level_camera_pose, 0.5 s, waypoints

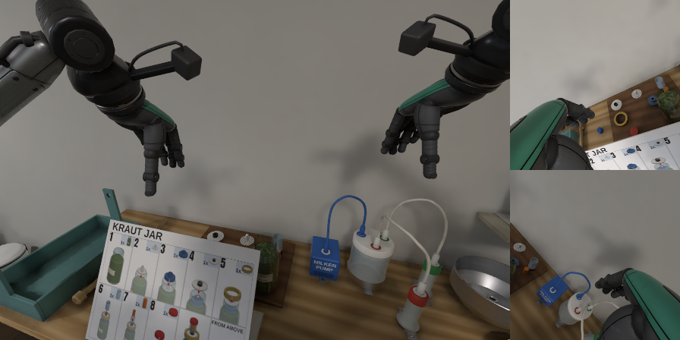R 264 126 359, 0 100 0, 3 0 100, 96, tips 15 -12 123, 21 106 124, 4 106 125, -13 107 122, -28 104 102. L -157 151 352, 0 100 0, -3 0 -100, 96, tips 15 12 123, 21 -106 124, 4 -106 125, -13 -107 122, -28 -104 102. Base. Head 2 18. Camera 611, 0 38 92, 100 0 0
R566532340500600500503500600096t500500500i500500500m500500500r500500500l500500500 L461538338500600500497500400096t500500500i500500500m500500500r500500500l500500500 B500500500 E500500

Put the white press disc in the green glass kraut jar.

R566531340500600500503500600096 L460538338500600500497500400096 B530570344
